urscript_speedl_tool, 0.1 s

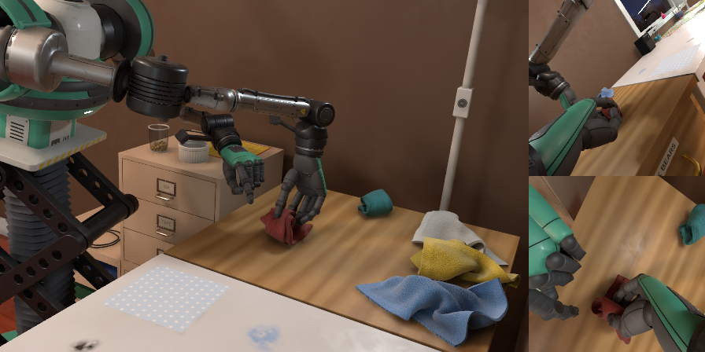R 66 445 1042, -47 70 -53, 48 71 51, 11, tips 15 34 124, 21 60 125, 4 60 125, -13 57 122, -28 59 109. L -17 451 1119, 21 90 -38, -44 44 78, 0, tips 33 -78 95, 28 -109 121, 5 -41 64, -10 -37 59, -22 -38 54. Base. Camera 670, 2 33 94, 100 -7 0

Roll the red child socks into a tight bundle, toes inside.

speedl(in_tool([-0.007, 0.019, -0.013, -0.07, -0.01, 0.01]), a=5) # right
rq_move(213) # right
set_thumb([0.000, -0.014, 0.001]) # right
set_index([0.000, 0.000, 0.000]) # right
set_middle([0.000, 0.000, 0.000]) # right
set_ring([0.000, 0.000, 0.000]) # right
set_little([0.000, 0.000, 0.000]) # right
speedl(in_tool([0.000, 0.000, 0.000, 0.00, 0.00, 0.00]), a=5) # left
rq_move(255) # left
set_thumb([0.000, 0.000, 0.000]) # left
set_index([0.000, 0.000, 0.000]) # left
set_middle([0.000, 0.000, 0.000]) # left
set_ring([0.000, 0.000, 0.000]) # left
set_little([0.000, 0.000, 0.000]) # left
set_base([0.000, 0.000, 0.00])
